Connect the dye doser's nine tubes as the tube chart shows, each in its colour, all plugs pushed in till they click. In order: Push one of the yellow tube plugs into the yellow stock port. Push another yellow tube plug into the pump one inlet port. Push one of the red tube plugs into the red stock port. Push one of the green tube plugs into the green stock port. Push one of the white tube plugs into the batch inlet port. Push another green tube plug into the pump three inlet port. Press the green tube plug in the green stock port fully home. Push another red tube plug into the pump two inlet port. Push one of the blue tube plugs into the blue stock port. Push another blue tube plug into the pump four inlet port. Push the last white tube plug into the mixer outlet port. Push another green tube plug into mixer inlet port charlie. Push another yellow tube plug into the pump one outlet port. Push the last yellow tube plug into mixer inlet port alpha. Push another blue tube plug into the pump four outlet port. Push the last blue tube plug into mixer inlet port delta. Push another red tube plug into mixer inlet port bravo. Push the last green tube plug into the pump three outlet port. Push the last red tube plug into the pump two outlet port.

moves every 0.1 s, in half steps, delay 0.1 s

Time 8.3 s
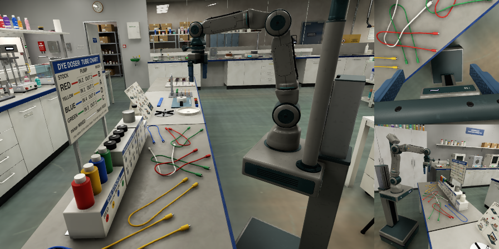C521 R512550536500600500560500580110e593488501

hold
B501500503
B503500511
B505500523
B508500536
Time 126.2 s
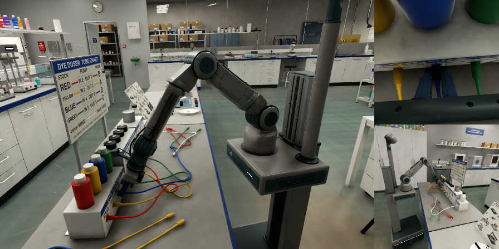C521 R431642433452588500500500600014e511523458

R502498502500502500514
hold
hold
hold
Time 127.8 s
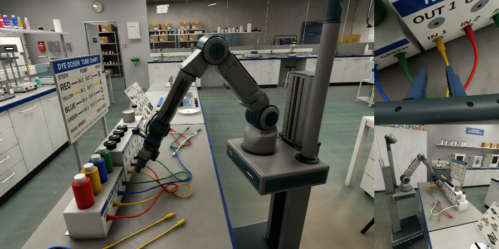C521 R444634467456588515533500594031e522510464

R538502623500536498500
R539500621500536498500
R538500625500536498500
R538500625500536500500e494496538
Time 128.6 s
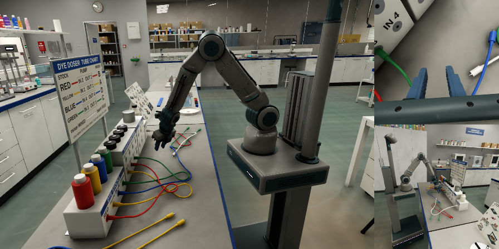C521 R460634517469589534575501566031e521507476

R537520619500534500500
R537524619500536500500
R533526602500530500500
R524526573500520500500
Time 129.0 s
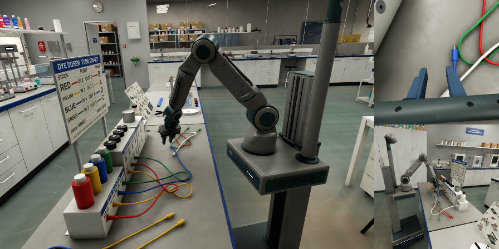C521 R468638541479589540589500546031e516511487

R512518540500510500500
R504508515
R502502504
hold
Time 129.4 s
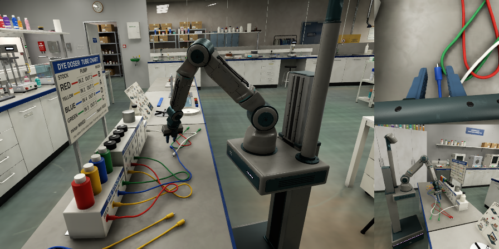C521 R471642552483589542593500537031e513514493

hold
hold
R502512496492500497489
R503522494485498492500
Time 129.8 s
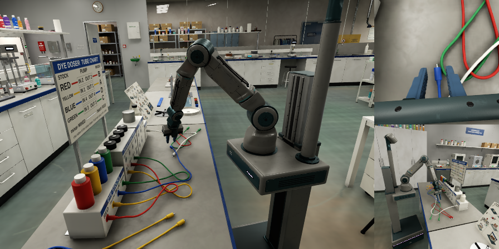C521 R471642552483589542593500537031e513514493

R502524498483498492500
R500520498483496494500
R501518494488498497500
R500514498494500497500
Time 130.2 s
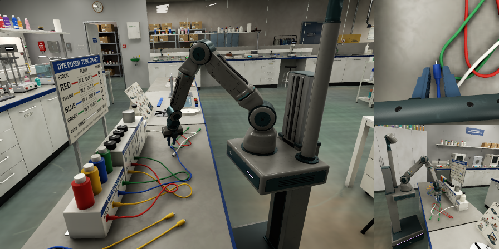C521 R472646551487593533593500538020e516514508

R500516498
R498516498
R492512497
R487506494
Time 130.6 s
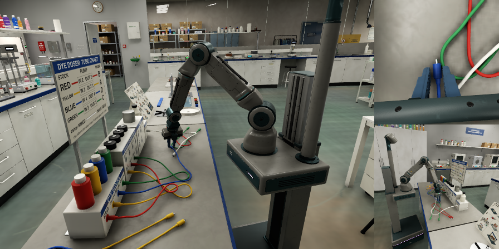C521 R472650550488595530592500538020e515516511

R489506495
R494510497
R500508500
hold
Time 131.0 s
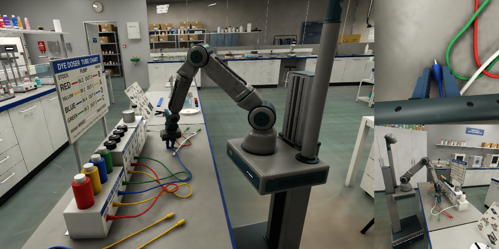C521 R470651549488595530592500538020e513518510

R502500500
R500500500498500500480
hold
hold
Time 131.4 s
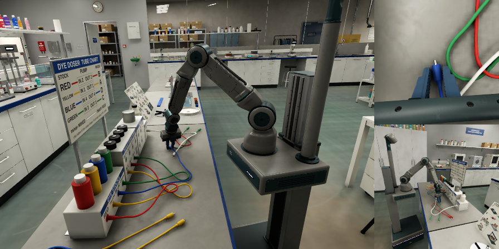C521 R470652549488595529592500538018e513518511

hold
hold
hold
R502476500502494500500
